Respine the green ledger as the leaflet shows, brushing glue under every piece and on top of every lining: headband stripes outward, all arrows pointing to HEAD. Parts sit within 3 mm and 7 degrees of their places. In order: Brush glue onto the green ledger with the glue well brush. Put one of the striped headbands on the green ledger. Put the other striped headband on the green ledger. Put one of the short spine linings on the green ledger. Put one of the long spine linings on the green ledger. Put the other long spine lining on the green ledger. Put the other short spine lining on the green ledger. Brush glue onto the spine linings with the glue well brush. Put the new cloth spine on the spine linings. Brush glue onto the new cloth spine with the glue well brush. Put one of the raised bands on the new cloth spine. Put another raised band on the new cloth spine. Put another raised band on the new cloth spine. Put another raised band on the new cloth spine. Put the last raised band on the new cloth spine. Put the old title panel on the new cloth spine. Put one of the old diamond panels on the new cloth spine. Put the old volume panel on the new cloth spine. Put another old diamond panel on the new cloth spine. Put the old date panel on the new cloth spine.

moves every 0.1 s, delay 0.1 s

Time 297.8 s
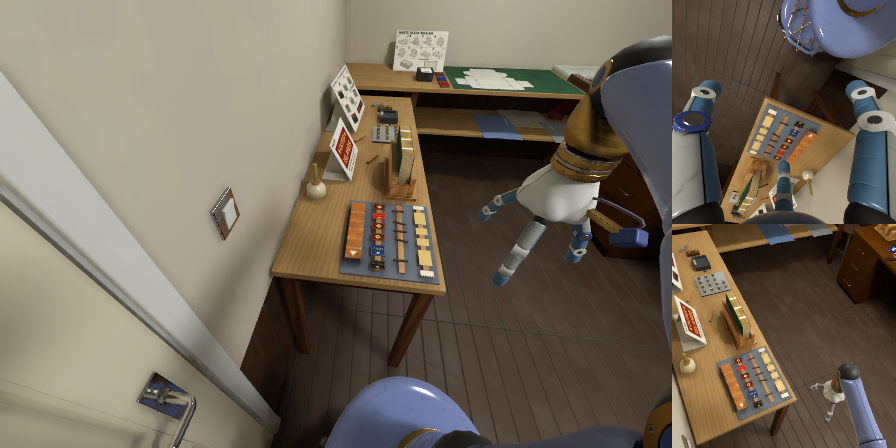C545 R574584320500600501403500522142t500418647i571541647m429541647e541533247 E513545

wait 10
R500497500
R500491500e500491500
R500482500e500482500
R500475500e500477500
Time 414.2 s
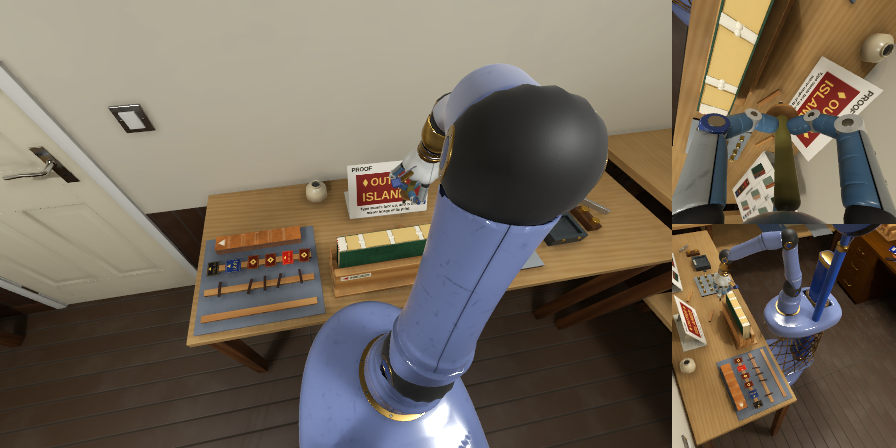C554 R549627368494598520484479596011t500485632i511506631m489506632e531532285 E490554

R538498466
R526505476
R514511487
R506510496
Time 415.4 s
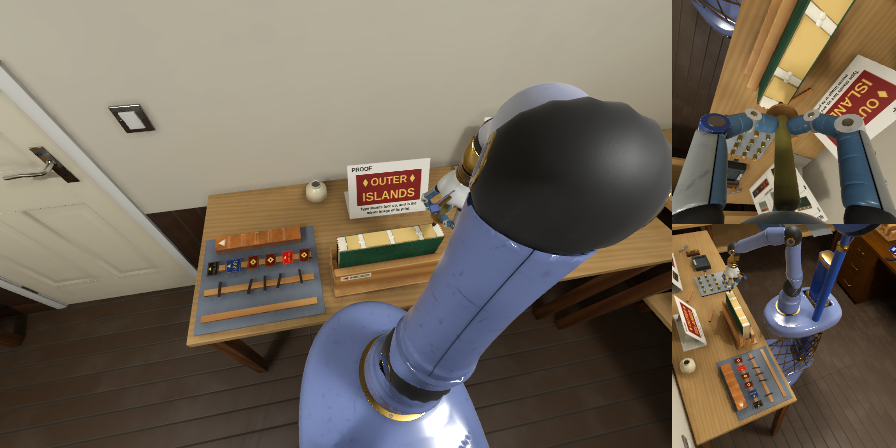C554 R565631353496599513484486598011t500485632i511506631m489506632e534531281 E490554

R500505500495500499500
hold
R498501500
R489499498
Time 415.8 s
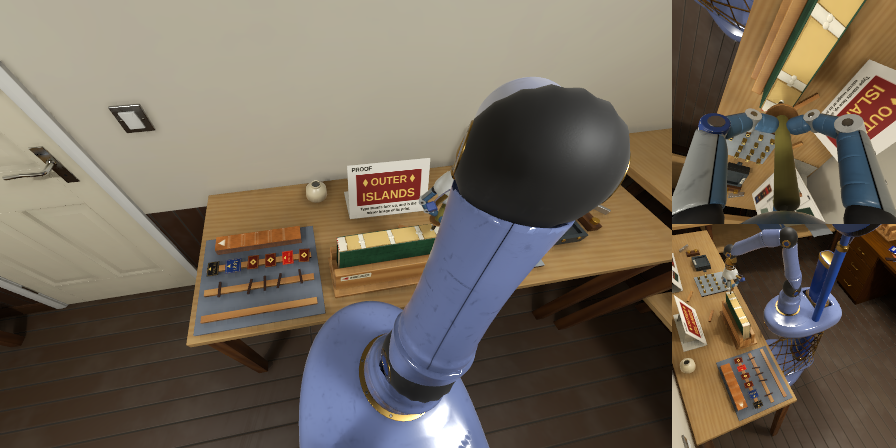C554 R565633353497600506483493598011t500485632i511506631m489506632e533532286 E490554

R479499496
R473499495
R472500495
R472500495
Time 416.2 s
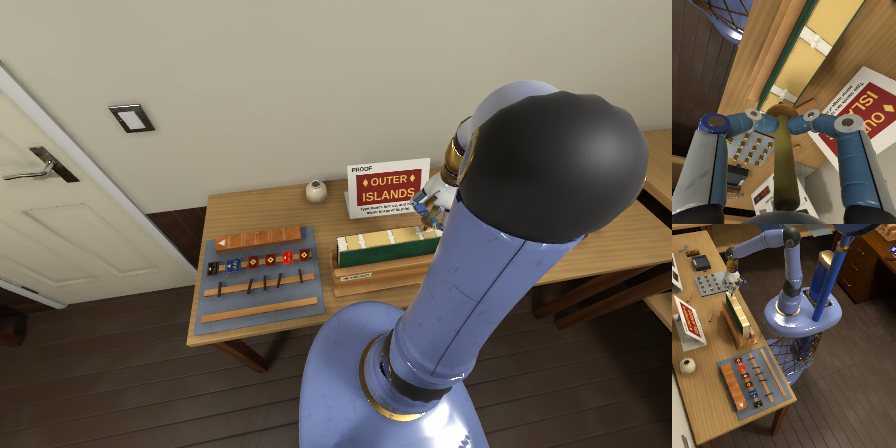C554 R557633352497600507483493598011t500485632i511506631m489506632e532531282 E490554

R472499495
R472499495
R472500495
R472500495
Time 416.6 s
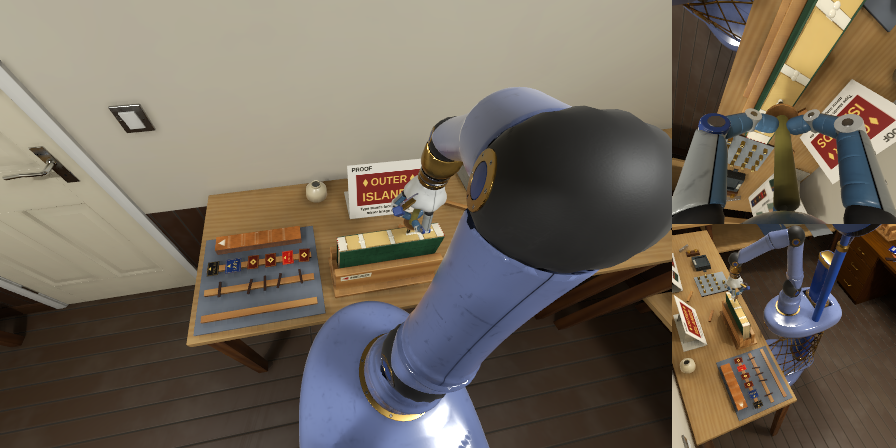C554 R546633350498600507483493598011t500485632i511506631m489506632e532530277 E490554

R472499495
R472499495
R472500495t500515488i488490490
R472500495
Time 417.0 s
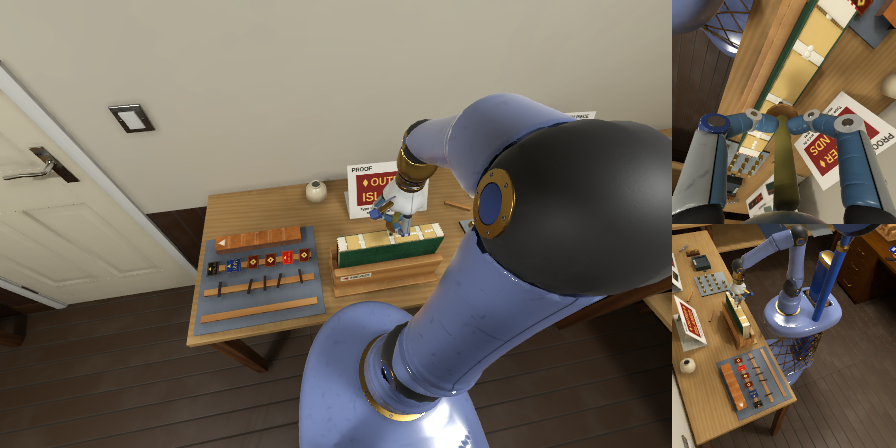C554 R534633348498600507483493598011t500485632i511506631m489506632e532530273 E490554

R472500495
R472500495
R472500495
R472500495
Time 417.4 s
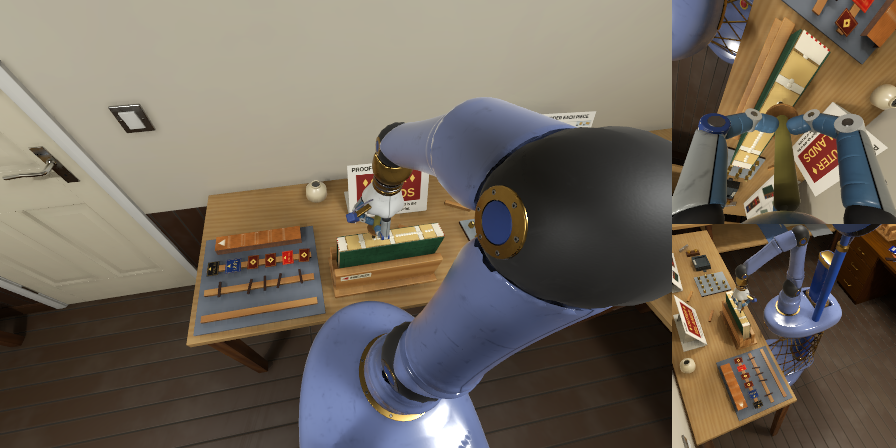C554 R522633346498600507483493598011t500485632i511506631m489506632e532530272 E490554

R472500495
R473500495
R474499496
R484499498
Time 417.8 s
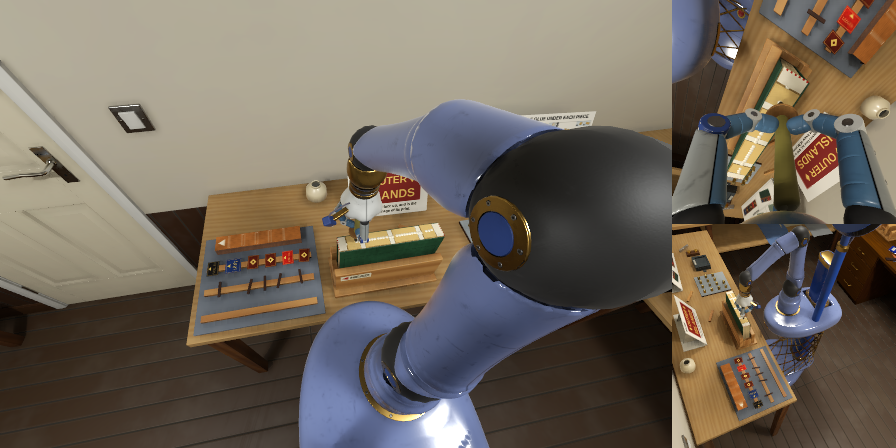C554 R511633344497600507484493598011t500485632i511506631m489506632e531530272 E490554

R494498499
R500492500
R500484500
R500481500
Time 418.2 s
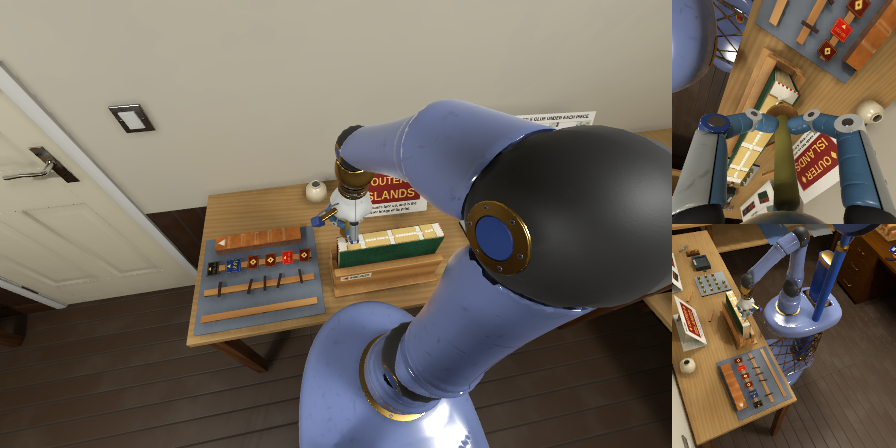C554 R506632343497600507483493598011t500485632i511506631m489506632e530530272 E490554

R500483500
R500489500
Rt500515487i489490491
hold
